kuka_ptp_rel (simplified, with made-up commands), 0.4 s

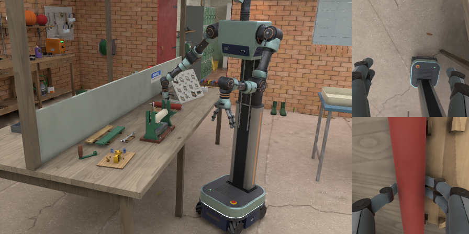R joints -14 46 43 48 -55 -62, 139 -681 35, -27 -15 -95, 82 47 -31, 40, tips 0 -28 144, 12 30 146, -12 30 146. L joints 15 -1 90 -1 -105 90, 507 241 203, 0 0 -100, 0 -100 0, 126, tips 0 75 145, 12 -74 147, -12 -74 147. Torso joints 942. Base. Camera 1920 1356 800, -65 -70 -31, -74 67 3

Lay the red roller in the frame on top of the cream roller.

R: PTP_REL {A1 -11.90, A2 8.49, A3 17.18, A4 7.34, A5 -3.73, A6 12.89}
R: GRIP(25.4)
L: PTP_REL {A1 -0.02, A2 0.15, A3 0.00, A4 0.19, A5 0.03, A6 0.01}
